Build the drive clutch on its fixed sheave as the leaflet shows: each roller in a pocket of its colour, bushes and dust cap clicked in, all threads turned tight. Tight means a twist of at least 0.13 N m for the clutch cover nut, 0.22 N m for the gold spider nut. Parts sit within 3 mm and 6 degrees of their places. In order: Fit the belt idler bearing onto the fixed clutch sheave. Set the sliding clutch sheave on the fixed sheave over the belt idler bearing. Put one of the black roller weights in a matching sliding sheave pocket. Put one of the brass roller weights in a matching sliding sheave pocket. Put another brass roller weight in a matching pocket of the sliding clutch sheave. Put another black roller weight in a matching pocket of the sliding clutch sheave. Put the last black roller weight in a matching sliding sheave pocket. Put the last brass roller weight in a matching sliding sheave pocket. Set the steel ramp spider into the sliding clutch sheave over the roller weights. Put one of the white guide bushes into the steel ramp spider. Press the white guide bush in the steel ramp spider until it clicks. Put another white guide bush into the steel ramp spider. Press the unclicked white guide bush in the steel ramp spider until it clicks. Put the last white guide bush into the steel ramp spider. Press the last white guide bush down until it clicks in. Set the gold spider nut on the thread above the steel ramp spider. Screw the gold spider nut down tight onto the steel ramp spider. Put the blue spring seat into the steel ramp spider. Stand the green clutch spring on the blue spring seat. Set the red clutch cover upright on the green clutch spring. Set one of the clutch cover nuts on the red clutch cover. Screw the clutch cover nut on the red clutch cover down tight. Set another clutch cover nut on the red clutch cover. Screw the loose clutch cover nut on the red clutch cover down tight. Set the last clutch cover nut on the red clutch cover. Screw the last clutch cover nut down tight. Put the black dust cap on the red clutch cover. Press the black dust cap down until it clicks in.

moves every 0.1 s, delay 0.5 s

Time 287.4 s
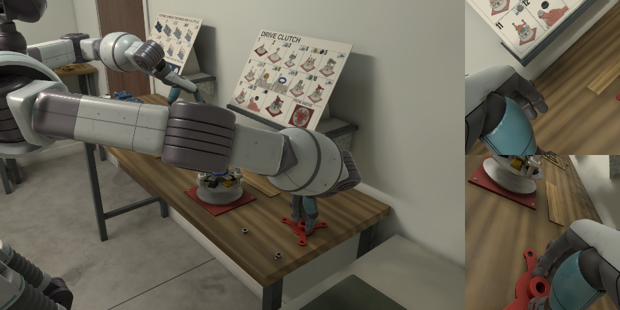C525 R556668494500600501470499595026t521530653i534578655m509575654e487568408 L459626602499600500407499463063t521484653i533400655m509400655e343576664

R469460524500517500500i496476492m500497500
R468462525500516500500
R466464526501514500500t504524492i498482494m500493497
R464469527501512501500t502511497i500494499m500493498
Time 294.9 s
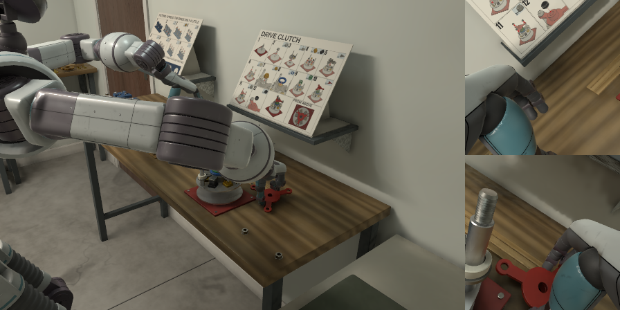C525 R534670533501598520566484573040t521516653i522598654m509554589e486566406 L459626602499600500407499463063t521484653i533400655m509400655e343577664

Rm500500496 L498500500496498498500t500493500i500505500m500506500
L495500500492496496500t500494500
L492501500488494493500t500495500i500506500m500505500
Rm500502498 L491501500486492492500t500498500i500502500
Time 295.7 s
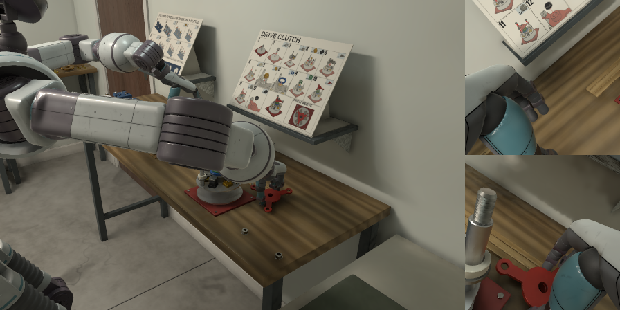C525 R534670533501598520566484573040t521516653i522598654m509554580e486566406 L458626601503600493409500460053t521478653i533405655m509406655e337580665

R492460505499503510500 L490501499486492489500e466514499
R489456510498505515500 L490502498486492489500e467515498
R488453514497505517500 L491503498486492488500e467515497
R487452515497505519500 L491503498486492488500
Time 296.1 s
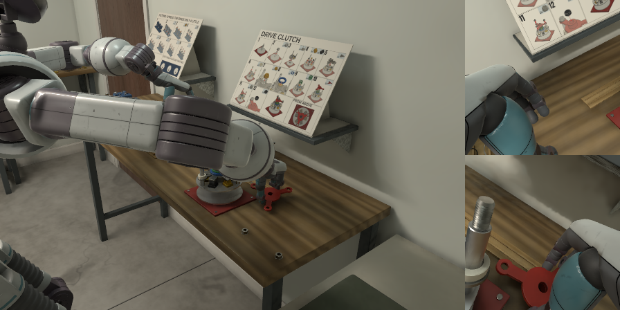C525 R534666532500598520567485573041t521516653i522598654m509556578e485563405 L455626600520594471415502448047t521476653i533408654m509408655e324586666

R486451515497505519500 L490503498486492488500
R486451514498505519500 L490502497486492487500
R486451513498505519500 L490503496487492486500
R485453514498506519500 L491503496487492486500
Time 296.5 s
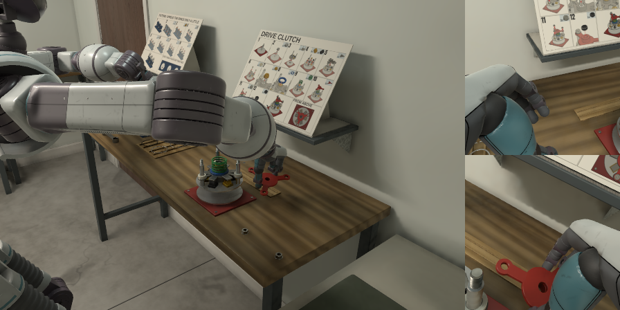C525 R529648535484597519572498569041t521516653i522598654m509556578e485549407 L452626598538582457422504438048t521476653i533408655m509408655e311592665

R483459517497506519500t502517498 L491504496487492486500
R480466520498505519500 L491504497488492486500
R475476523498505519500 L491505497489492485500
R470484525498505519500 L492504496489491485500e481533485
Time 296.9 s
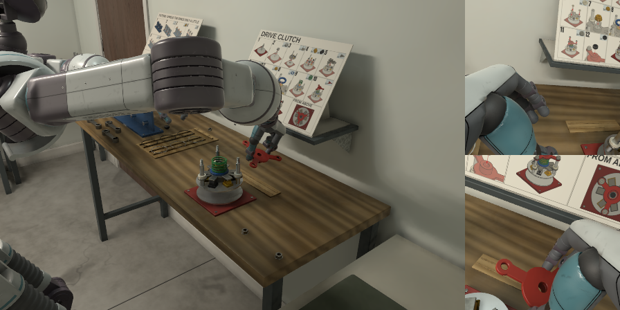C525 R523631540464591519575517564041t521516653i522598654m509556578e484541411 L449626597554567449429504430048t521476653i533408655m509408655e298599662

R466493529498505519500 L492505495489491484500
R463500531499506519500 L492504495489491484500
R461506532499506519500 L492505495490492484500
R461509531499505518500 L493505495490492484500
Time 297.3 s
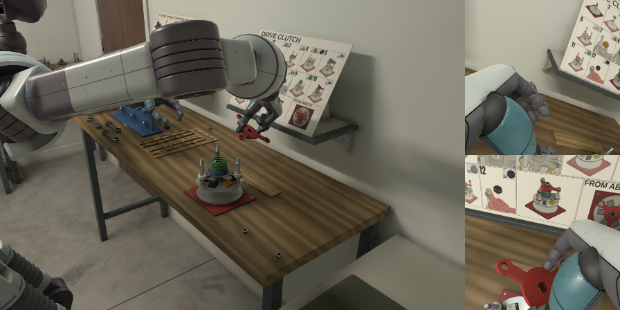C525 R513614549440578520572540557041t522516653i522598654m509556578e485536417 L445626596573543446439504421048t521476653i533408655m509408655e288610657

R466510527499505516500 L494505495492493485500
R471510522499504514500 L495504496493493487500
R474509519499504513500 L496503496494494488500e492544465
R475510518499504512500 L497504495494495489500e489554451
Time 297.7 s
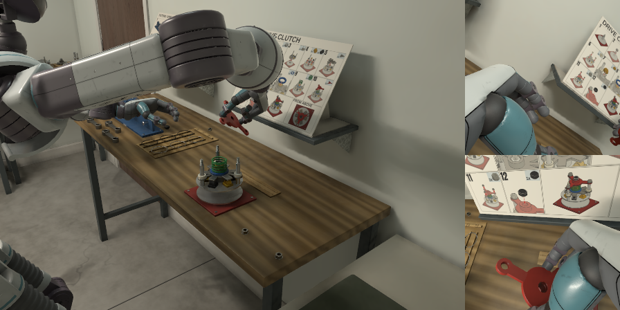C525 R499612560425562524564557551041t522516653i522598654m509556578e489535427 L443627594584521450448504415048t521476653i533408655m509408655e282626649

R475510518500504512500 L497504496494495489500e486562435
R475510518500504511500 L496503497495494489500e487564422
R478511515500503510500e507519510 L496503497495494490500e491557419
R482508513500503509500e507524506 L497504497496495491500e495547424
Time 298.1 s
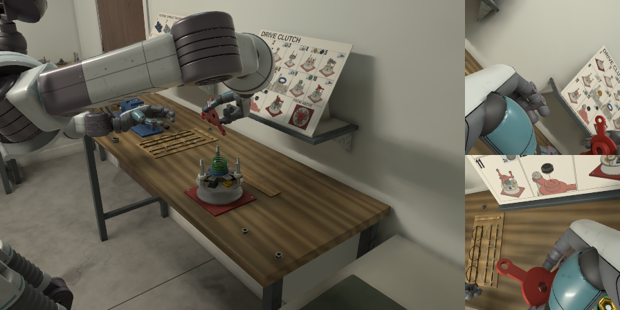C525 R484615571414543528552572546041t522516653i522598654m509556578e492538436 L440628593591497458458504409048t521476653i533408655m509408655e278643637

R490505508500502506500e505518502 L498503499497496494500e498529449
Re502508501
hold
hold
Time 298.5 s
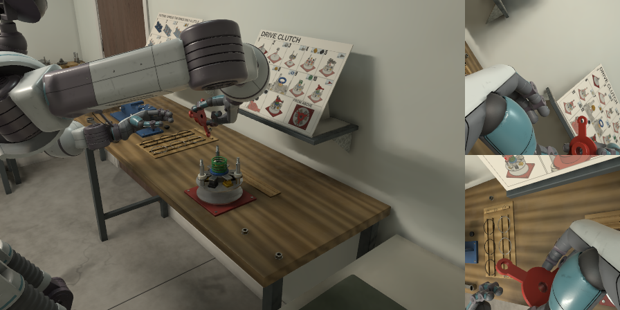C525 R474619578410531532543579543041t522516653i522598654m509556578e495543442 L439628592592483464464503407048t521476653i533408655m509408655e273666609

hold
hold
hold
hold
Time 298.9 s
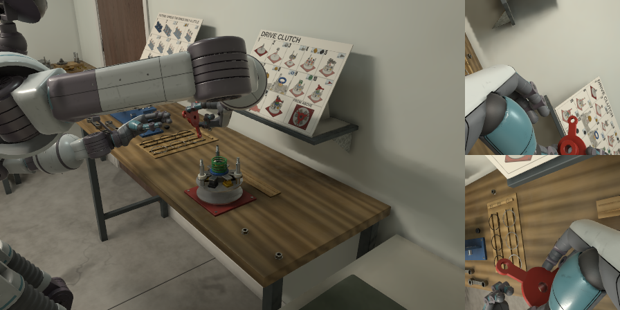C525 R471620581409525533538582542041t522516653i522598654m509556578e496547442 L438629591592476469468502405048t521476653i533408655m509408655e272673596

L510497496e512509493
L520494493e525517486
L527492490e535523479
L529492489500499500500e537523475
